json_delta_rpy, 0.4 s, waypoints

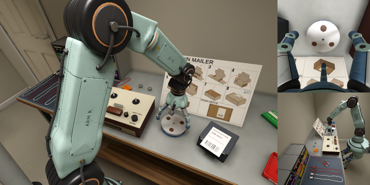R 360 -209 904, -1 1 -100, 58 82 1, 142, tips 0 -79 146, 68 39 147, -69 40 147. Base. Camera -108 -242 1454, 69 31 -65, 33 -94 -8

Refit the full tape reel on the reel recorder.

{"arm": {"position": {"x": -1.1, "y": -1.4, "z": -58.9}, "rotation": {"roll": -0.6, "pitch": 0.0, "yaw": -0.5}, "thumb": {"thumb_x": 0.0, "thumb_y": -0.5, "thumb_z": 0.7}, "index": {"index_x": 0.0, "index_y": 0.1, "index_z": -0.1}, "middle": {"middle_x": -0.7, "middle_y": 0.5, "middle_z": -0.5}}, "base": {"forward": 0.2, "left": 0.0, "turn_left": 0.0}}
